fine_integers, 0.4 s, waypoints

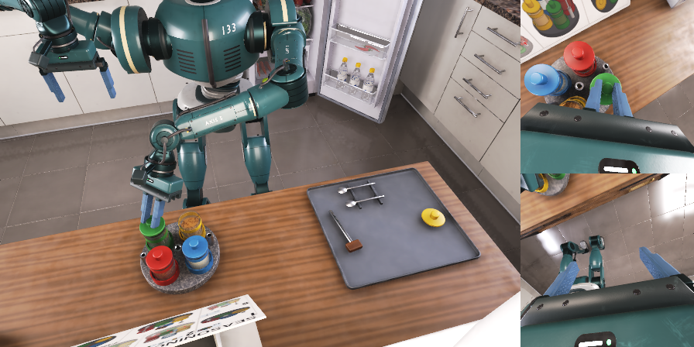R 298 -292 329, 0 0 -100, 0 -100 0, 110. L 539 -163 131, 45 -31 -83, -56 -83 0, 20. Base. Camera 1024 58 785, -68 6 -73, 10 99 -2
29750,-29160,32948,-31414,13,-11,11000,53881,-16316,13080,27274,-8424,8175,1972,0,0,0

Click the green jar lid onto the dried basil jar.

29761,-29151,32958,-31413,16,-18,11000,53911,-16287,11260,27267,-8420,8196,0,2,9,0
